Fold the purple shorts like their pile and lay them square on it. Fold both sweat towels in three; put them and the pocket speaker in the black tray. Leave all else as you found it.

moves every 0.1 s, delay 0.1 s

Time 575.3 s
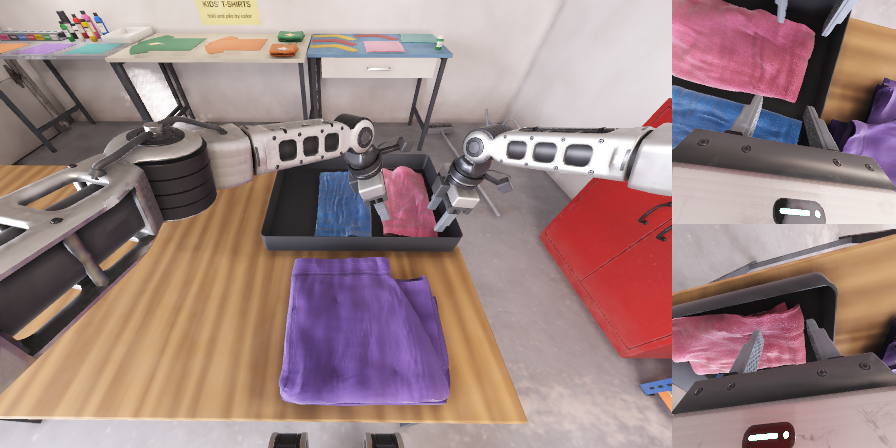C548 R560615362488599507500507400060e596533298 L528606362540591509502509400058e452541310 E500548

R500505501 L510518500500500500500
R500504501 L507517501
R500504500 L506516500
R500504499 L505515500
R500503500 L504513500
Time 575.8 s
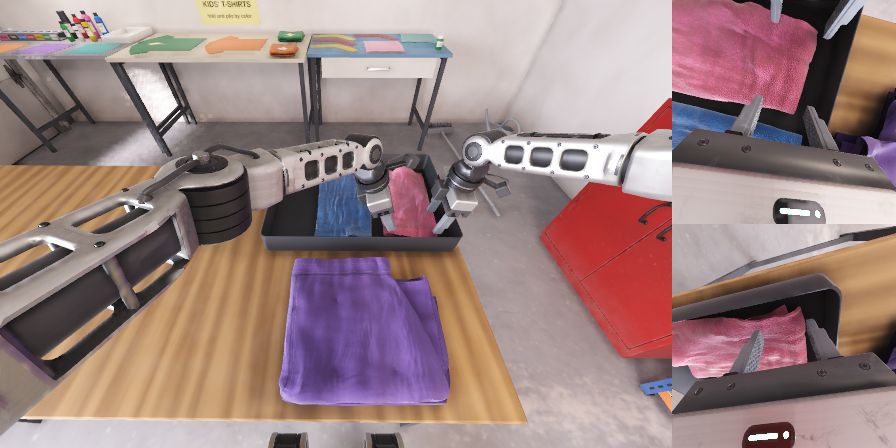C548 R560618362487599507499507400060e596535298 L532615362540591508501508400058e462547306 E500548

R500502500 L503508501
hold
L500500500
hold
hold
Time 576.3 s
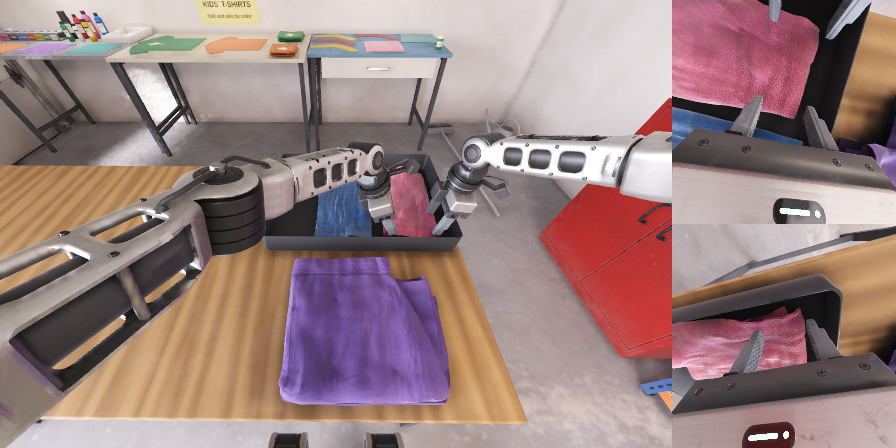C548 R560618362487599507499507400060e595535298 L533618362540591508501508400058e466549304 E500548

hold
R500499500 L500499500
Re500501500 Le495500504
Re501504500 Le493502505
Re503507499 Le492506505
Re503508498 Le492507505
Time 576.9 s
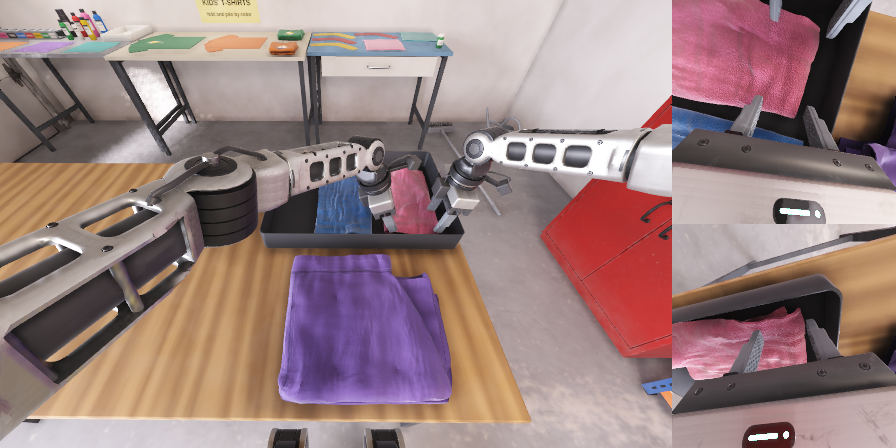C548 R560615362487599507499507400060e596533298 L533615362540591509502509400058e465547305 E500548

Re503510498 Le492508505
Re503509498 Le493507504
Re502508499 L500500500e495506503
R500500500e501507499 Le497505502
Re501506500 L500501500
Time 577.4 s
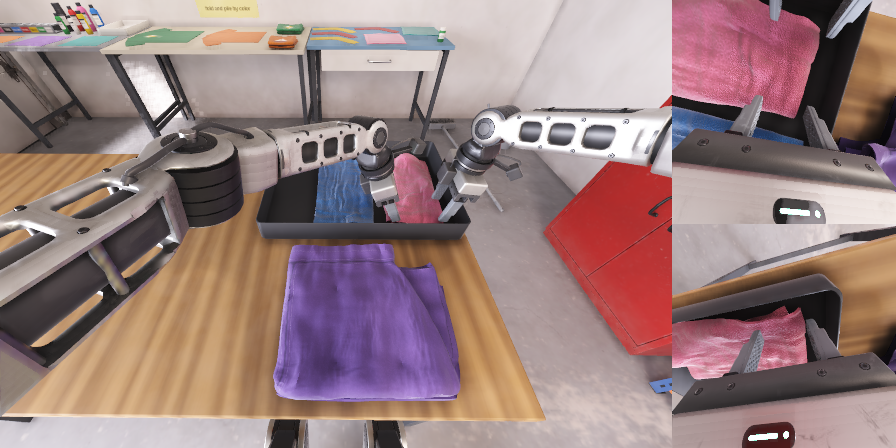C548 R560606362487599507499507400060e598528297 L533606362540591509502509400058e461541308 E500548

hold
hold
hold
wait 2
R500502500 L501501499500500499500
R500504500 L502503499501500498497
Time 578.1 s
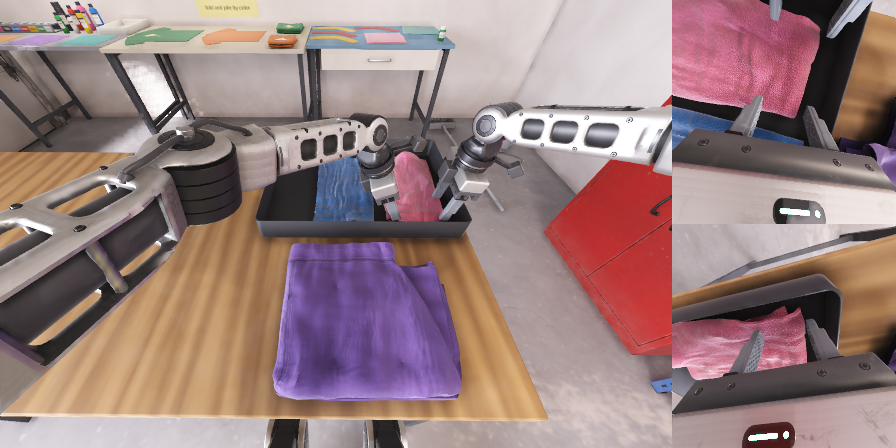C548 R560605362487599507499507400060e598528297 L533605362540591508502509400058e461541308 E500548

R500506499499499500500 L502505499501499497500
R499507499 L501505499502499496500
R499507499 L502505499502500496500
R500507500 L502505499502500496497
R500506500 L502505498501500496500
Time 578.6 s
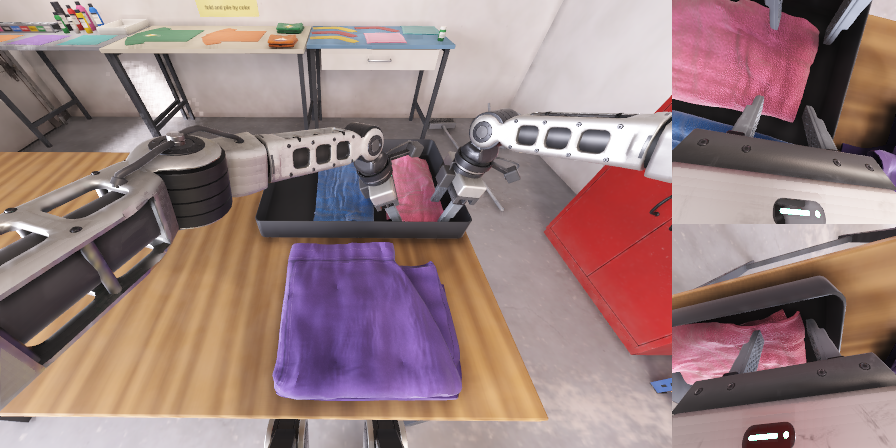C548 R560608362487599506500506400060e597530297 L534607362545588511503511401052e457543309 E500548

R500505500500500501500 L501504499501500497500
L501502500
hold
hold
hold
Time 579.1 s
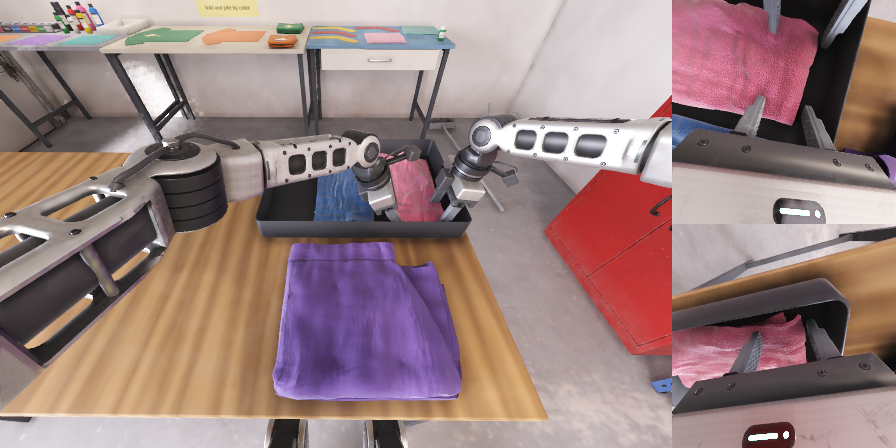C548 R560610362486599506500506400060e597531297 L534609362548587512503512401052e455545309 E500548

R500501500 L500501500
R500502500 L500502500
R500504500 L500504500
R500505500 L500505500
R500505500 L500505499
R499504500 L500505500
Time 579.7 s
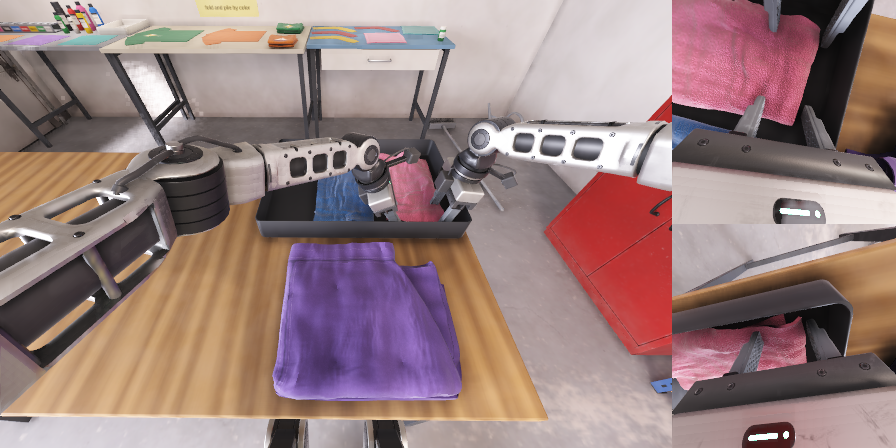C548 R560612362486599506500506400060e597532297 L534610362548587512503512401052e455546308 E500548

R499505500 L499505500
R500506500 L500505500
R500506499 L500505500
R500507499 L500506500
R500500500 L500500500
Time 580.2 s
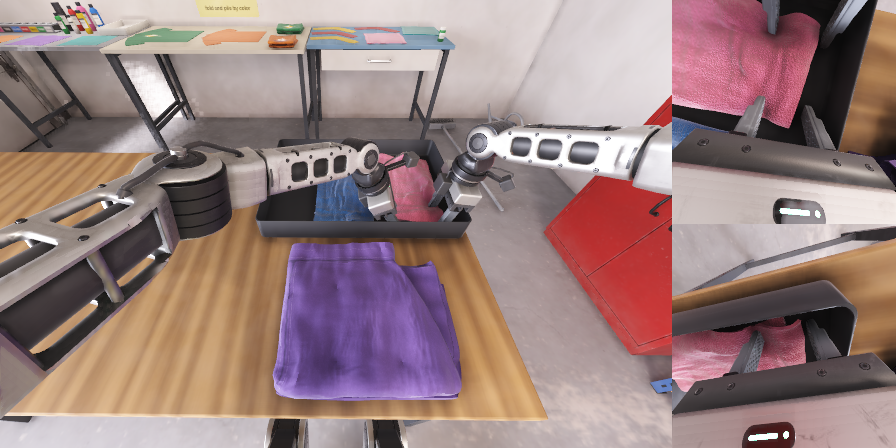C548 R560613362486599507499507400060e597533298 L534612362548587513503513401052e456547308 E500548

hold
hold
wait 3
R500502499
R500503499 L500502501
hold
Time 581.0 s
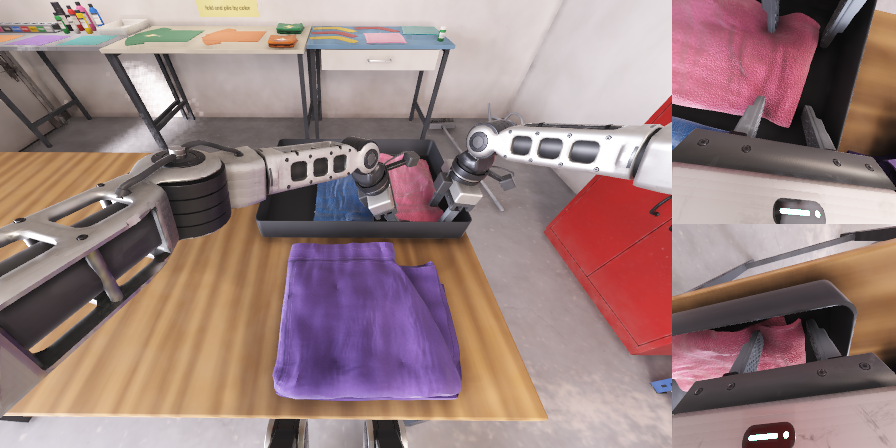C548 R560613362486599507500507400060e597533298 L534612361548587513503513401052e456547308 E500548

R500503500 L501503500
R500504500 L501503500
hold
R500503500500500500494 L501503501499500500494
R500503501 L501503502
R500504502499500500493 L501503503500500500490
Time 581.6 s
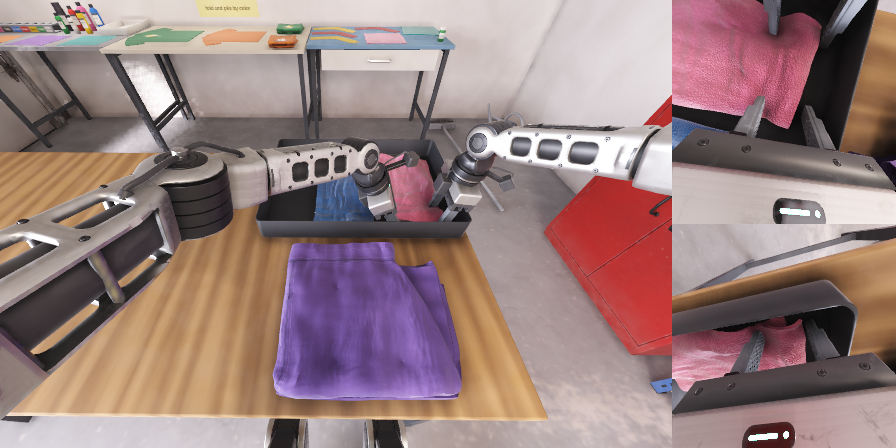C548 R560613362486599508499508400054e597533298 L535612362548587513503513401050e457547308 E500548

R500504504 L500503503
R501503504499499500493 L500504503499500500494
R501504504 L500504503
R501504504499500500494 L500504503499500500494
R501504504 L500504504
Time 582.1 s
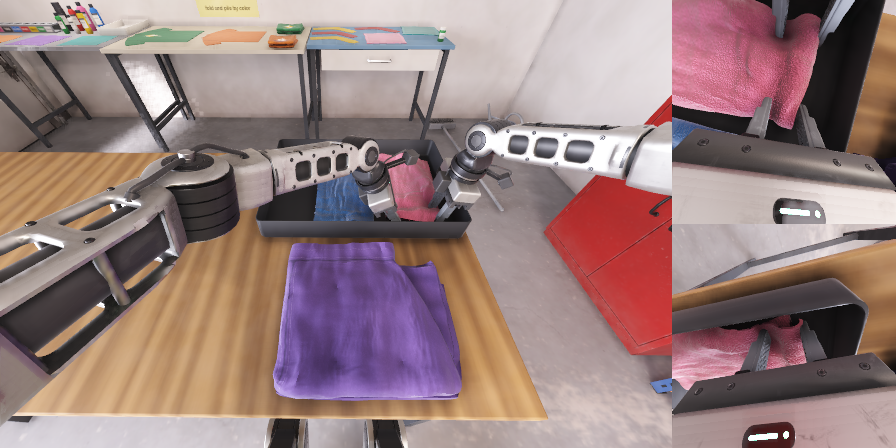C548 R560613364485599508500508400040e596534299 L535612364549586513503513401034e458548308 E500548

R501504503499500499493 L500504504499500500495
R501504504 L500504504
R501504504499500500493 L499504503499500501494
R501504504 L499504504
R501504504499500500493 L499504503500500501493
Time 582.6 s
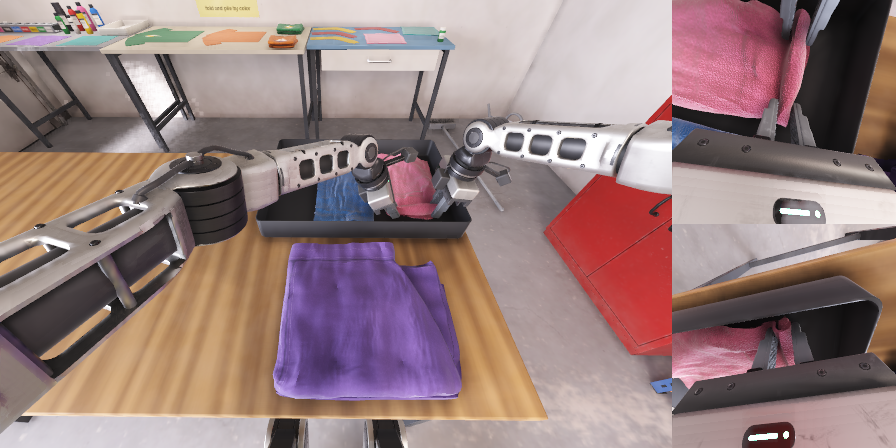C548 R560613366486599508500508400020e594534300 L535612365549586512503512401018e461548307 E500548

R500505504 L500504504
R500505504499500499492 L500505503499500500493
L500505502
R501505501499500500494 L499505501499500501494
R501505501499501500494 L499505500500500501494
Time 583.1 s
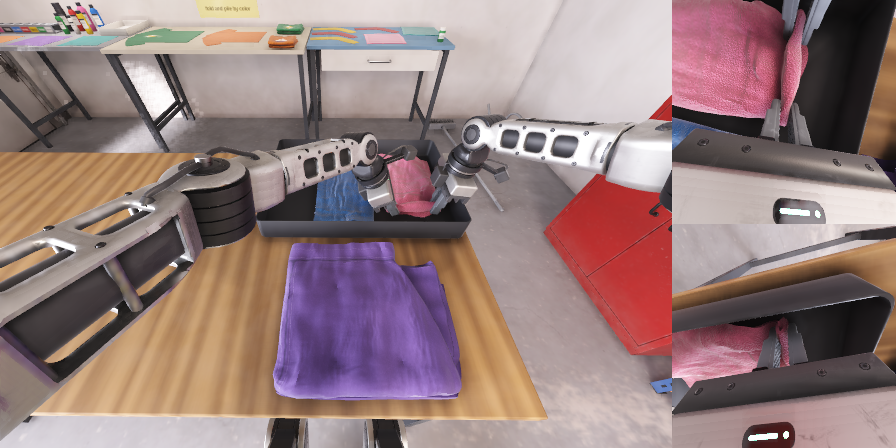C548 R559612368486599507500507400012e592535301 L535612367549586512503512401012e463548306 E500548

R501505500499501500495 L500506500500500501494
R501505500499500500495 L499505500
R501505500500500500495
R501505500 L499506500
hold
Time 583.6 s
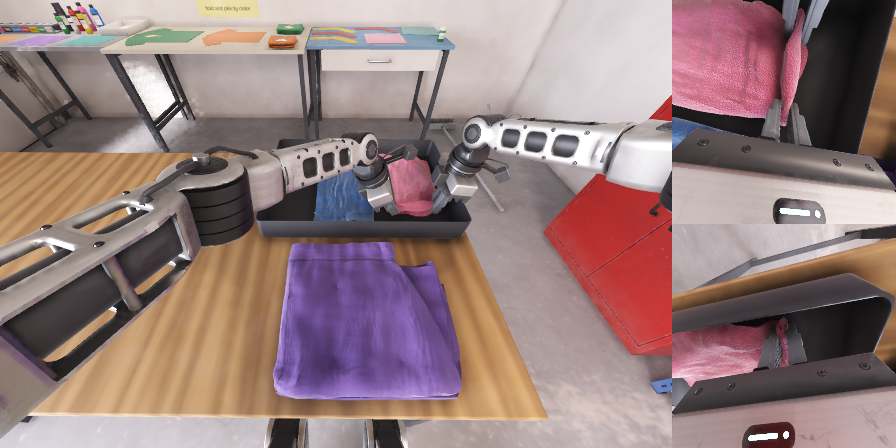C548 R559612368486599507500507400010e592535301 L535611367549586513503513401011e463548306 E500548

hold
R501501500 L499502501500500501500
R501497501501500500500 L499498502501500501500
R500494502502500500500 L499495503502500500500
R500491503503500499500 L499492503503499500500
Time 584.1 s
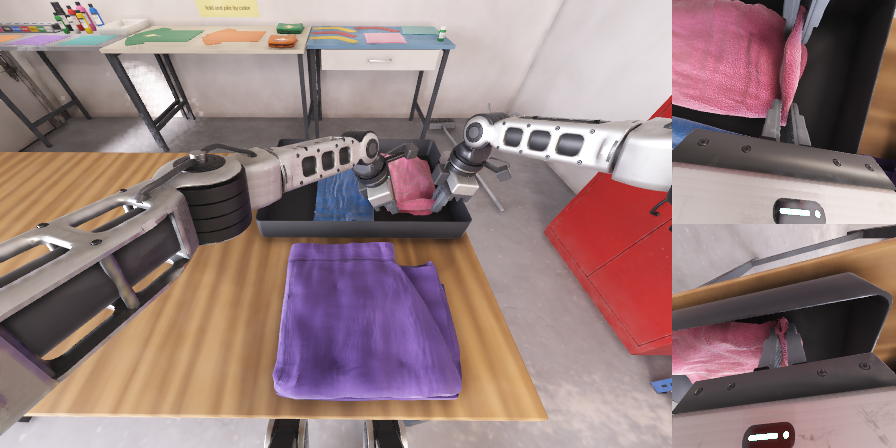C548 R560611368486599509500509400009e593534300 L535610367549586514503514401010e462547306 E500548

R500489504504500499500 L499490503504499500500
R501488504504500500500 L500488503504500500500
R501487504504500500500 L500486505504500500500
R501486504504501500500 L500486505505500500500
R500485505505501500500 L499486505505500500500
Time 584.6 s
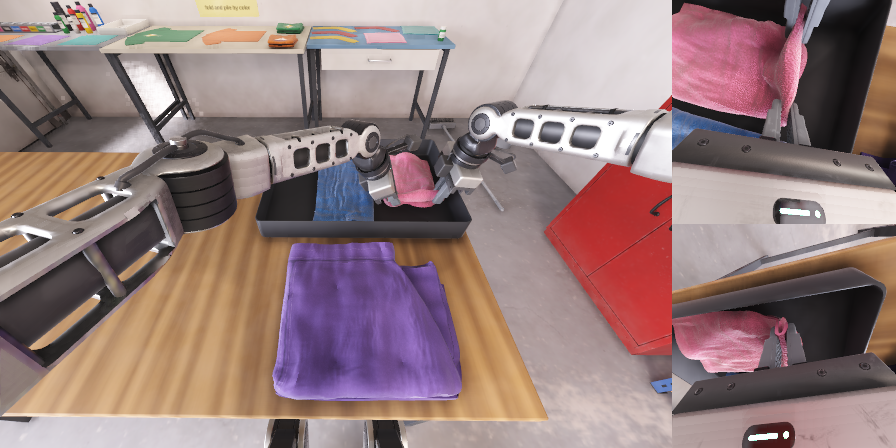C548 R559605370486598515500515401009e595531299 L535604369549585520504521402010e458544308 E500548

R500485505505500500500 L499485506505500500500
R500485506505500500500 L500484506505500501500
R500484507505500500500 L500484507506500501500
R500484507506500500500e503491498 L499484507506500500500
R500483507506500500500e504489497 L499483507506500500500e495488503
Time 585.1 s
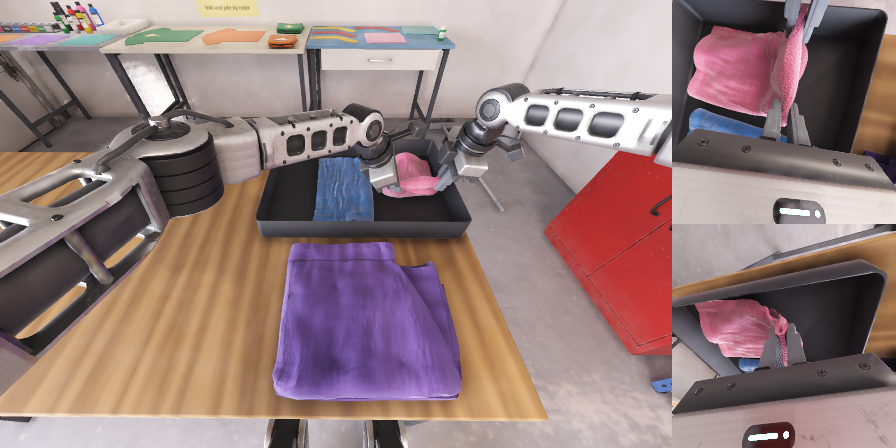C548 R559596373486596524500524403009e598528297 L534596372548583528503530405009e455539309 E500548

R500482507506500500500 L500483508507500500500e496487502
R501482508507500500500 L500482509508500500500e496489502
R500483509508500500500 L500483509508500500500e496488501
R500482510509500500500 L499482511508500500500e497489501
R500482511509501500500 L499482511508500500500
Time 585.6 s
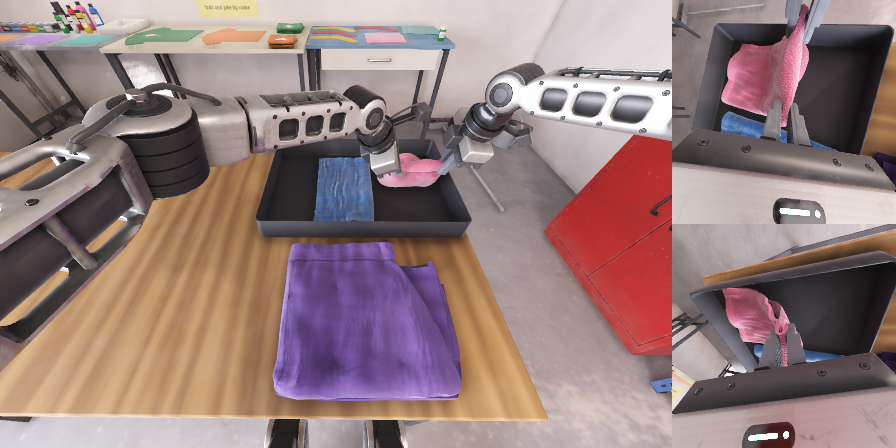C548 R559587377486592536500536407009e600523295 L534587376548579538504542409009e453534310 E500548

R500482512509500500500 L500482512509500500500
R500480513509500500500 L500481512509500500500
R500481513509500500500 L500481512509500500500
R500482513509500500500 L500481513509500500500
R500482513509500500500 L500482514509500500500
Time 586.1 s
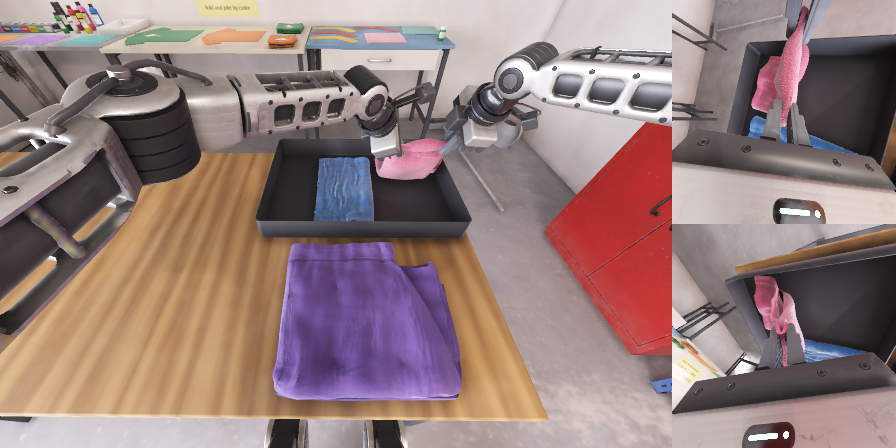C548 R559577384486586550499550413009e601521294 L534577383548572550503555417009e452529311 E500548

R500482513509500500500 L500482514509500500500
R500482514509500500500 L500482514509500500500
R500482514509500500500 L500483513509500500500
R500482513509500500500 L500483513509500500500
R500483513509500499500 L499483513509500500500
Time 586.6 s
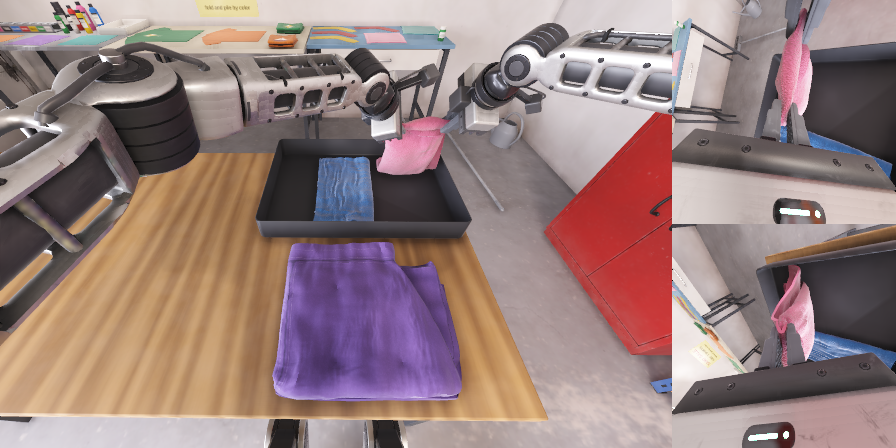C548 R559568391486577562500563422008e601519293 L534568390548564560503567426009e453526310 E500548

R500483513509500500500 L499483513509500500500e502492499
R500484513509500500500 L499484513509500500500
R501484513509501500500e498495501 L500484513509500500500
R500485513509501500500 L500485513509500500500
R500485512508500500500 L499486513508500500500
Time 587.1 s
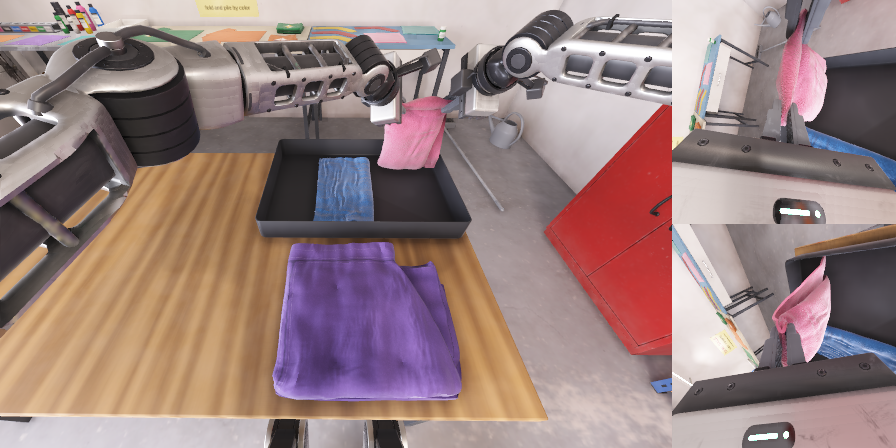C548 R559559398487566574499574433008e600518294 L534559397548554569503578437009e454523310 E500548

R500487512508500500500 L500487512508500499500
R500487512508500500500 L500487512508499499500
R500488511508500500500 L499487511508499500500
R500488510507500500500 L499487510507500500500
R500489510507500500500 L500489510507500500500
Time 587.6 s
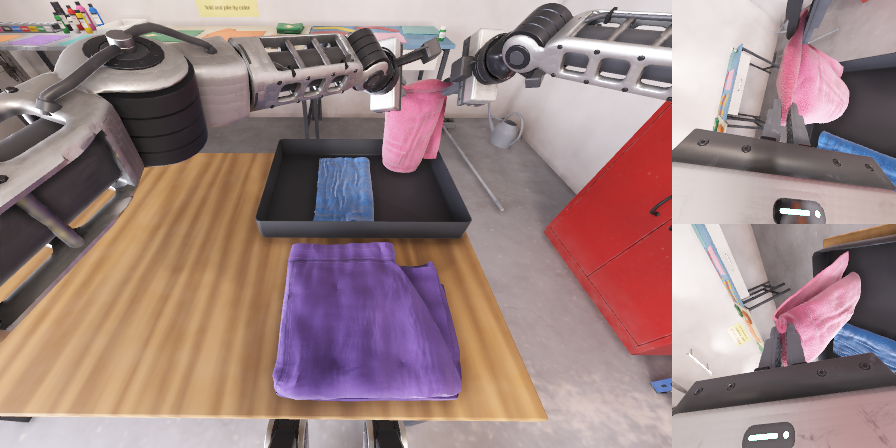C548 R559552404486556582499583444008e599517295 L534552402548544576504585448009e457523310 E500548

R500489510506500500500 L500490510506500500500
R500490509506500500500 L499491510506500500500
R500490509506500500500 L499491509506500500500
R500492508505500500500 L500492508505500500500
R501493507505500500500 L500493507504500500500
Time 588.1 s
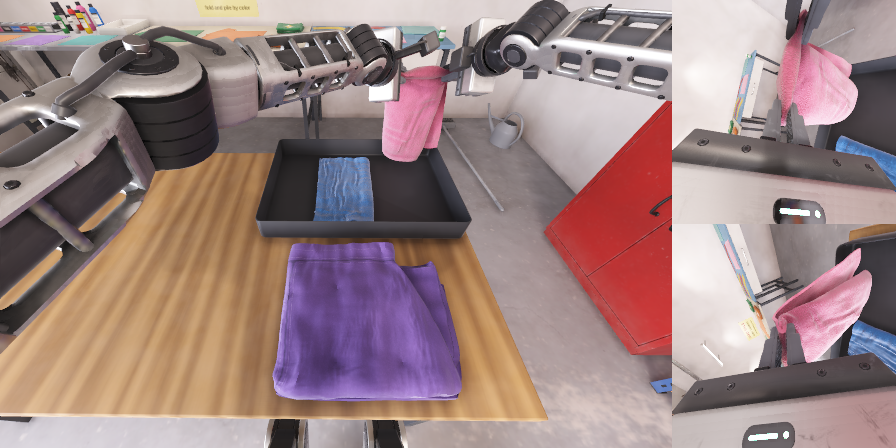C548 R558547409486547587499588452008e598518296 L534547407548536580503590457009e460523309 E500548

R500495504 L500495505503500500500
hold
R500499500
hold
hold
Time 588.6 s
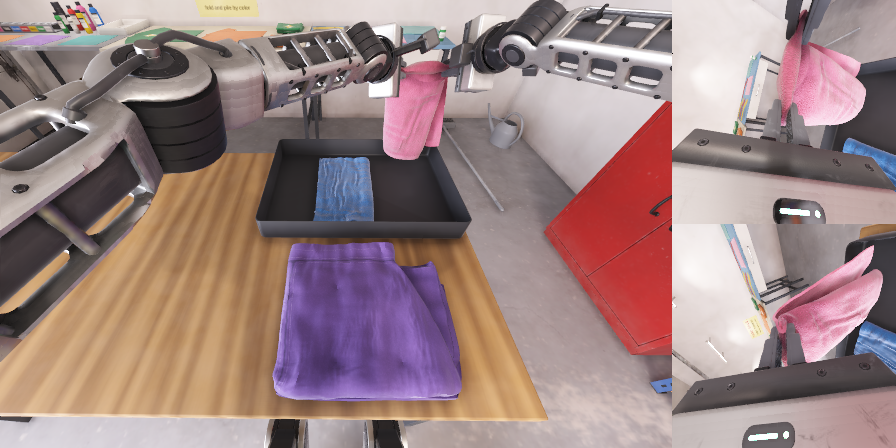C548 R558546410486545588499589455008e597518296 L534546409548534581503591460009e461524309 E500548

hold
hold
R498501503502500500500 L497501503502500500500
R496502505 L495502505503500500500
R494503506503500500500 L494503507
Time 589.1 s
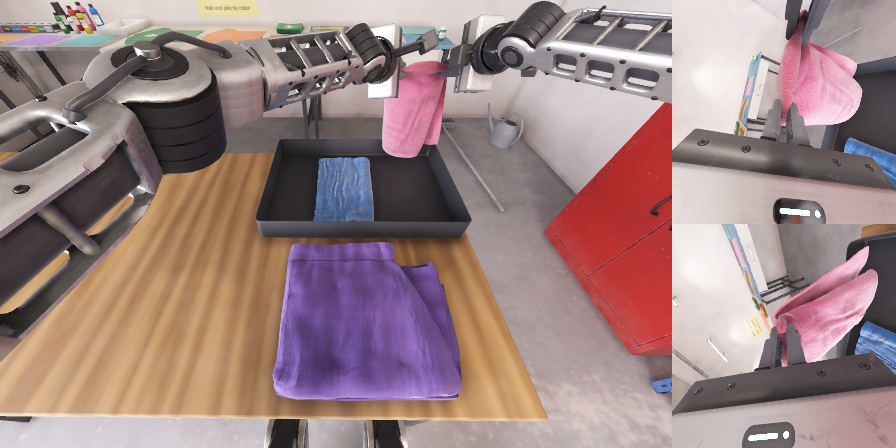C548 R558546411486544589499590456008e597518297 L533546409548533581503592461009e461524309 E500548

R494503506 L494503507503500500500
R495504506503501500500 L495503506503500500500
R494503505503500500500 L494504505503500500500
R496504504503500500500 L496504504503500500500
R498505503503500500500 L498505503503500500500
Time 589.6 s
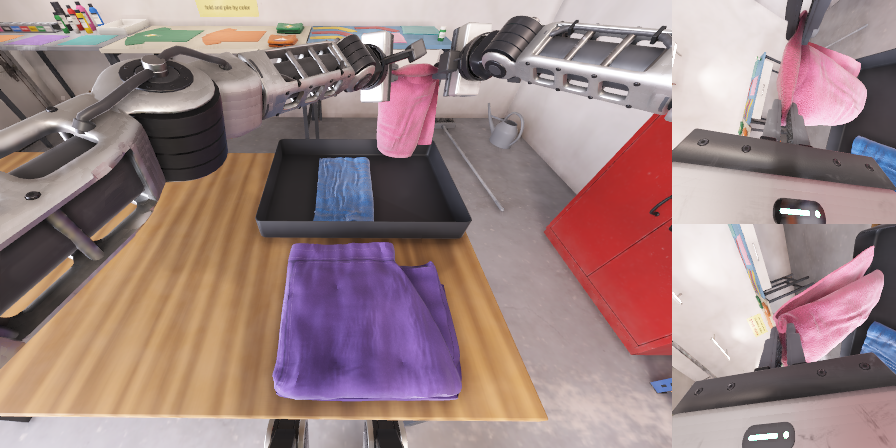C548 R555548414486540591499591459008e594521299 L530548412548530582503593464009e461527309 E500548

R499507501 L499507501
R499508499 L500508499500500500500
R500508497499500500500 L500509497499500500500
R501509496 L500510496
R501510495499500499500 L500511495499500500500
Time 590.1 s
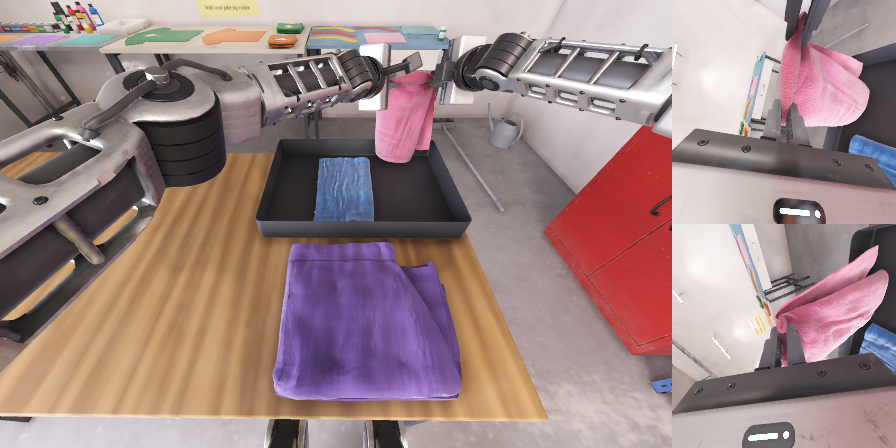C548 R554552413486540591499592460008e594523299 L530552412548530582503594465009e460529309 E500548

R500512494499500500500e503499498 L500511494
R500512492499500500500e504500497 L500512493498500500500e494502500
R500511492498500500500e505504497 L500512493e494501502
R501512492498500500500 L501511492498500500500e493503501
R501512492498500500500 L501512492498500500500e494503501
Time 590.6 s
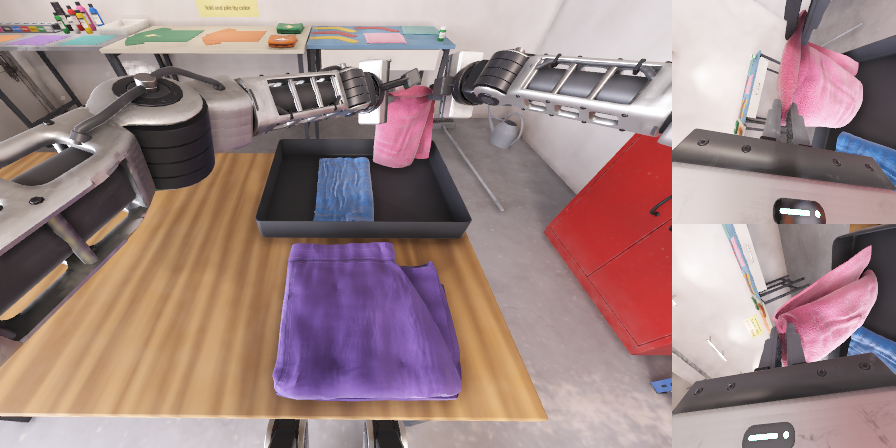C548 R554558410486543589499590457008e596524298 L530558408548532582503592462009e456530310 E500548

R501511492498500500500 L500511492498500500500e493503501
R501511491497500500500 L501511491497500500500e494504501
R501512490497500500500 L501511490497500500500
R501511490497500500500 L501511490497500500500
R501512489497500500500 L501512489497500500500
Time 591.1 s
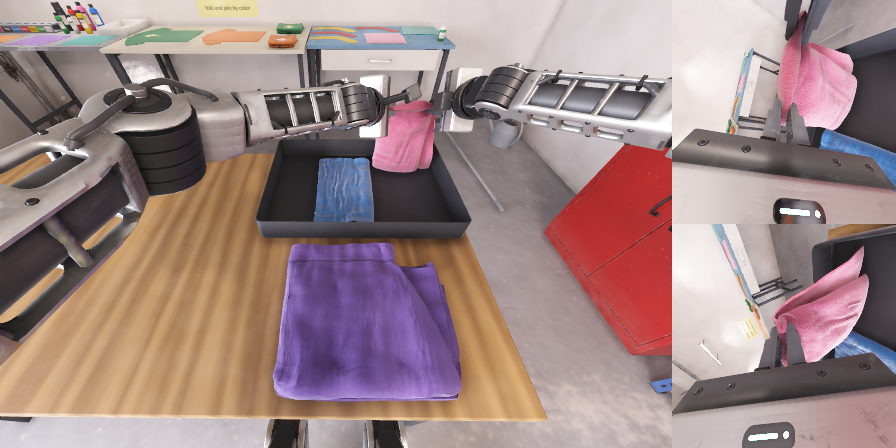C548 R555565405486547587499588453008e599526296 L530565403548536580503590457009e452532310 E500548

R501512489497500500500 L501511489497500500500
R502511489496500500500 L501511489496500500500
R501511489496500500500 L501512489496500500500
R501511489496500500500 L501513488495500500500
R501513488495500500500 L501512488495500500500
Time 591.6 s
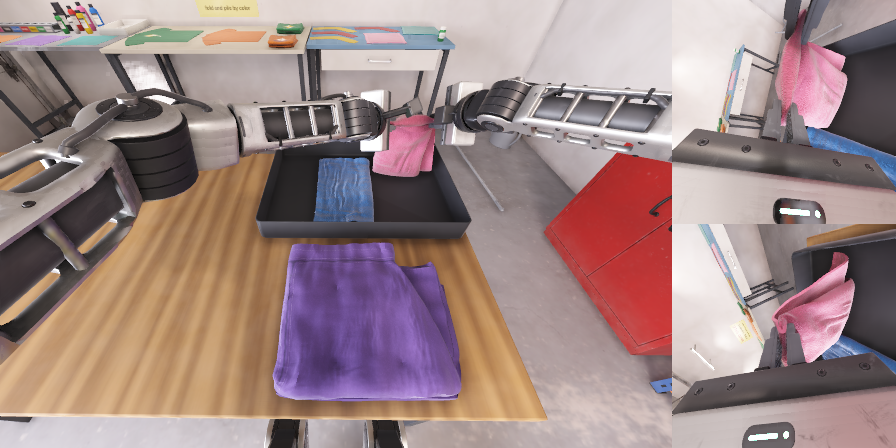C548 R555571399486552584499585448008e602527294 L531571398548541578503588452009e449535311 E500548

R501512488495500500500 L501511488495500500500
R501512488495500500500 L501512489495500500500
R502512488494500500500 L502512489495500500500
R502512488494500500500 L502512488495500500500
R502511488495500500500 L501512487495500500500
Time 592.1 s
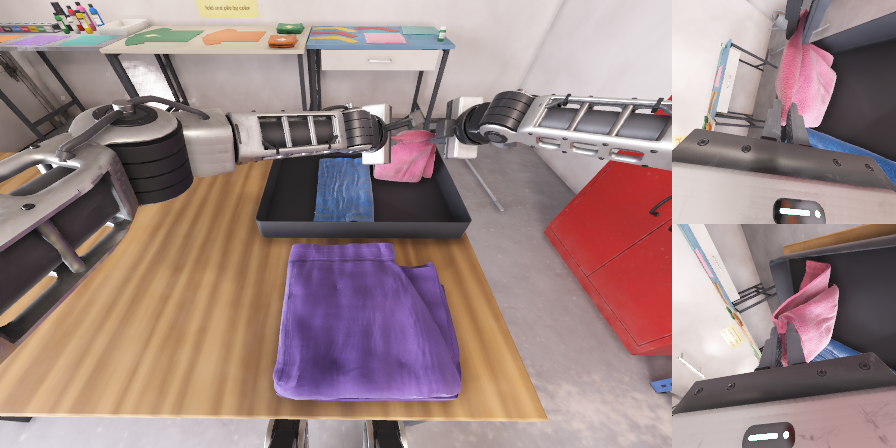C548 R556577393486559579499580440008e604528292 L532577391548547574503583445009e447536311 E500548

R501512488495500500500 L501512488494500500500
R501512488495500500500 L501512488494500500500
R502512489495500500500 L501512488495500500500
R501512488494500500500 L501512488495500500500
R501512488494500500500 L501511489494500500500
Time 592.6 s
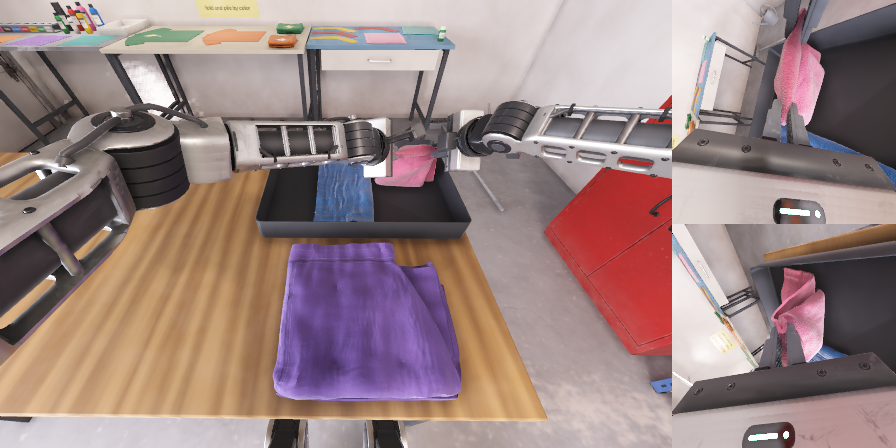C548 R557583387486566574499575434008e606528290 L532584385548553569504578437009e446538311 E500548

R501511489494500500500 L501511489494500500500
R501512489494500500500 L501511489494500501500
R501511489494500500500 L501512489494500501500
R502511489494500500500 L502511489495500500500e500499500
R502511489495500500500e501497498 L501511489495500500500
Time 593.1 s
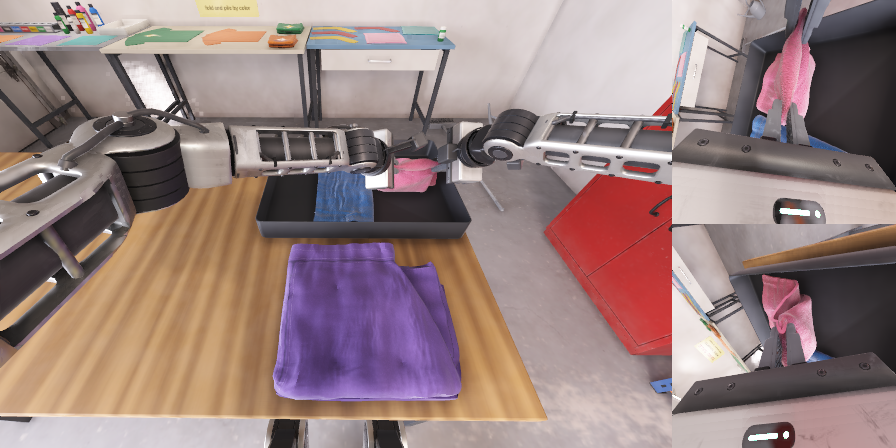C548 R557589381486573567499568426008e607529289 L533589379548561564503571430008e445539311 E500548

R501511489495500500500 L501510489495501500500
R500510490495500500500 L501510490495501500500
R501511491494500500500 L501511490495500500500
R501511491494500500500 L501511491495500500500
R501510491495500500500 L501510491495500500500
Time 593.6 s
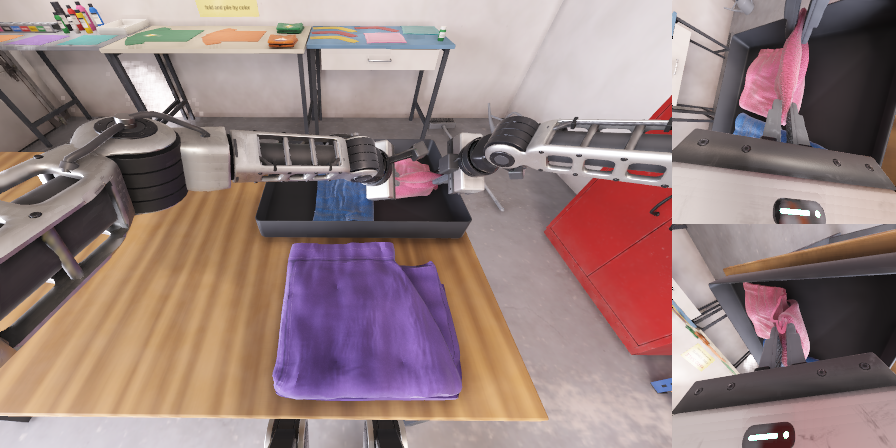C548 R558594375486579560499561420008e608528288 L533595374548565558503565424008e445539311 E500548

R500510491495500500500 L500509491495500500500
R501509492495500500500 L500509491495500500500
R501509492495500499500 L500509493495500500500
R501509492495500500500 L501509493495500500500
R500509493496500500500 L501509493495500500500
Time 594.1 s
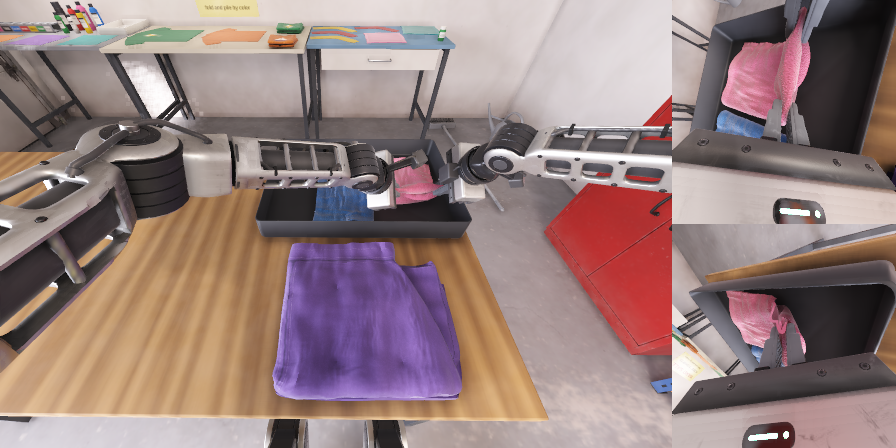C548 R559599371487584553500554416008e608529288 L534599370549570552503558419008e445541310 E500548

R501508494496500500500 L501508493496500500500
R500508494496500500500 L500508494496500500500
R501508494496500500500 L500508494496500500500
R501507494496500500500 L500507494496500500500
R501506494496500500500 L500506494496500500500
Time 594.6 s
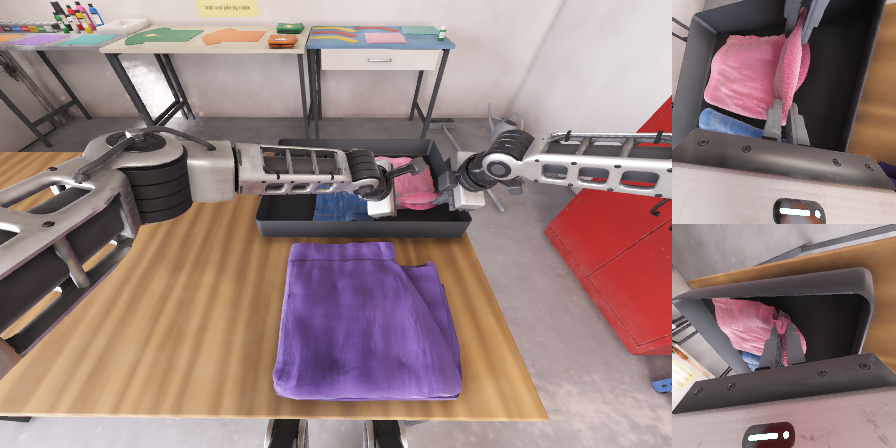C548 R559604368486587548500548412008e608530288 L534604366549573547503552415008e445543310 E500548

R500506495496500500500 L500506495497500501500
R500506496497500500500 L500506496497500501500
L500504498498500500500
R500501499499500500500 L500501499
hold
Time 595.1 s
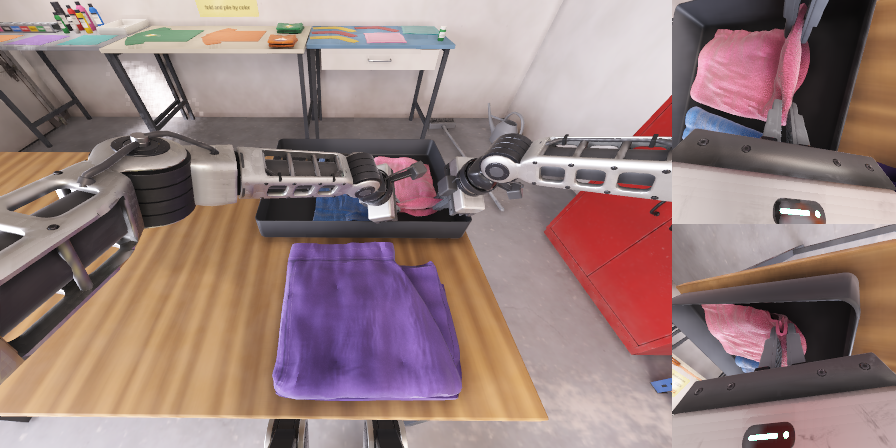C548 R559606366486589544500545410008e607530288 L534606364548576544503549413008e446544310 E500548

hold
R500502500500500500512 L500502501500500500512
R500503501500500500526 L500503501500500500526
R500504501 L500504501
R500503501500500500506 L500503501500500500506
hold
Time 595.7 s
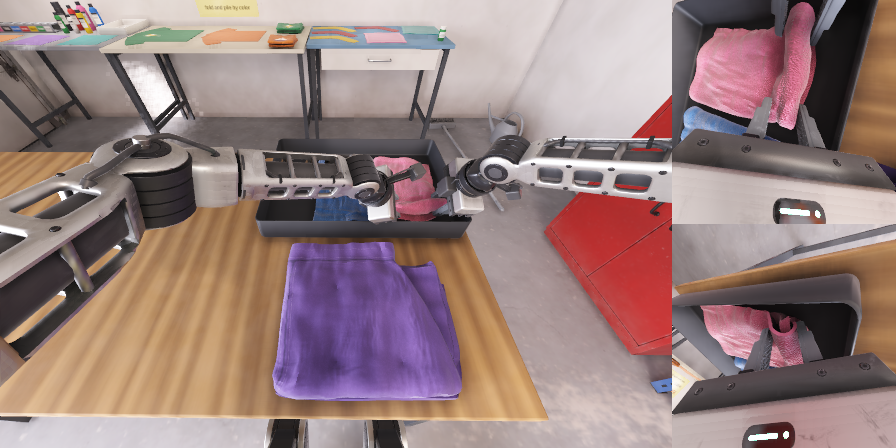C548 R559607366486589544500544410034e607531289 L534607365548576544503549413034e446545310 E500548

hold
hold
R500497498499500500500 L500495499499500500500
R500493497498500500500 L499490497497500500500
R500490496497500500500 L498486496496500500500e496488502
R500489495497500500500 L497486495496500500500
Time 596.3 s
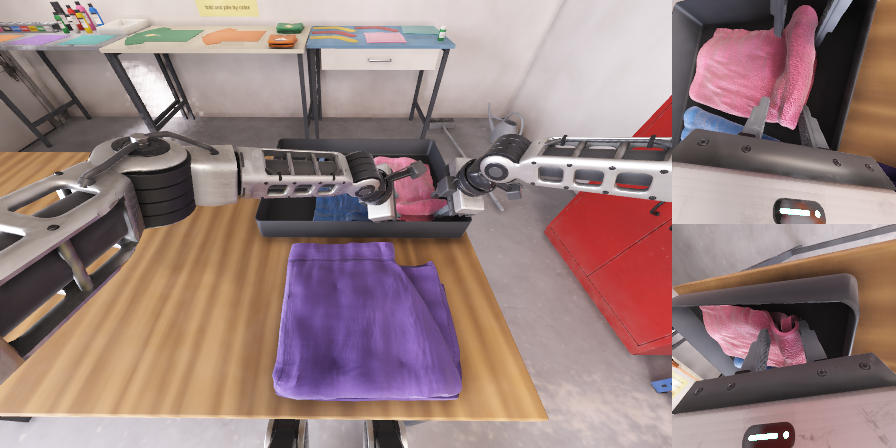C548 R559606365486589543499543410040e607530289 L534606364548576543503547412040e445544310 E500548

R500488496497500500500 L497484495496500500500
R500487496496500500500 L497484495495500500500
R500486496496500500500 L496482496495500500500
R500485497496500500500 L494482496495501500500
R501484498495500500500 L491482497495501500500
